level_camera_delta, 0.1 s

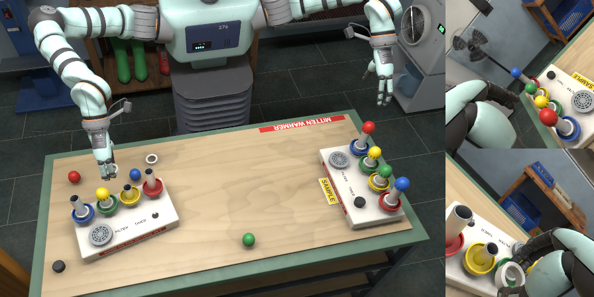R -289 795 561, 0 100 0, 12 0 -99, 29, tips 13 18 104, 20 59 105, 5 59 105. L 405 694 749, 0 100 0, -20 0 98, 81, tips 13 10 103, 18 -89 104, 3 -90 105. Base. Camera 1806, 0 79 62, 100 0 0

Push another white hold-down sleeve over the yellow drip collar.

R529498475499500500485t501515496i499492498m500491497 L500500500 B500500500
